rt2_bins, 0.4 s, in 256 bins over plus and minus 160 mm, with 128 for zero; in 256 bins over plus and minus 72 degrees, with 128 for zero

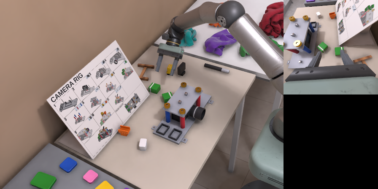R 628 -49 106, -4 71 -71, 100 6 0, 63. Base. Camera -24 941 1063, 47 -57 -68, -83 -55 -10

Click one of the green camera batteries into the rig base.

0 157 129 91 128 128 128 108 128 128 128
